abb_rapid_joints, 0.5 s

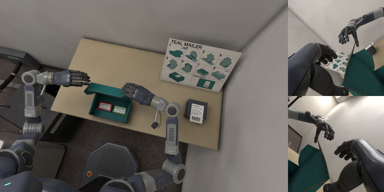R joints 58 56 -59 88 123 -70 -71, 501 -128 1115, 26 67 -69, 2 71 70, 75, tips 15 2 124, 21 92 125, 4 92 125, -13 92 122, -27 93 108. L joints 43 44 -34 89 104 -83 -64, 502 123 1117, 27 -67 -69, -3 71 -70, 75, tips 15 -2 124, 21 -92 125, 4 -92 125, -13 -92 122, -27 -91 108. Torso joints 604. Base. Camera 263 -257 1883, 31 7 -95, 23 -97 0
T_ROB_R: MoveAbsJ [57.6,56.4,-59.3,88.3,123.4,-70.1,-71.3], vmax, fine, tool0;
T_ROB_R: g_MoveTo 75.1;
T_ROB_R: Set_thumb [14.6,1.6,124.4];
T_ROB_R: Set_index [21.2,91.6,125.4];
T_ROB_R: Set_middle [3.8,91.9,125.3];
T_ROB_R: Set_ring [-12.8,92.3,121.8];
T_ROB_R: Set_little [-27.4,92.9,107.6];
T_ROB_L: MoveAbsJ [43.1,44.3,-33.8,89.4,104.5,-83.4,-63.7], vmax, fine, tool0;
T_ROB_L: g_MoveTo 74.8;
T_ROB_L: Set_thumb [14.8,-2.1,124.4];
T_ROB_L: Set_index [20.9,-91.8,125.4];
T_ROB_L: Set_middle [3.7,-91.9,125.1];
T_ROB_L: Set_ring [-12.9,-92.4,121.9];
T_ROB_L: Set_little [-27.4,-90.9,108.1];
Set_torso [603.6];
Set_base [0.0,0.0,0.0];

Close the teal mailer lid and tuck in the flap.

T_ROB_R: MoveAbsJ [57.3,56.4,-59.3,88.5,123.0,-69.4,-71.0], vmax, fine, tool0;
T_ROB_R: g_MoveTo 75.4;
T_ROB_R: Set_thumb [14.6,1.3,124.4];
T_ROB_R: Set_index [21.2,91.7,125.4];
T_ROB_R: Set_middle [3.8,91.3,125.3];
T_ROB_R: Set_ring [-12.8,92.5,121.8];
T_ROB_L: MoveAbsJ [43.1,44.3,-33.7,89.3,104.5,-83.4,-63.7], vmax, fine, tool0;
T_ROB_L: Set_thumb [14.8,-1.5,124.3];
T_ROB_L: Set_index [20.9,-92.0,125.4];
T_ROB_L: Set_middle [3.8,-92.1,125.1];
T_ROB_L: Set_ring [-12.9,-92.6,121.9];
Set_base [0.1,0.0,0.0];
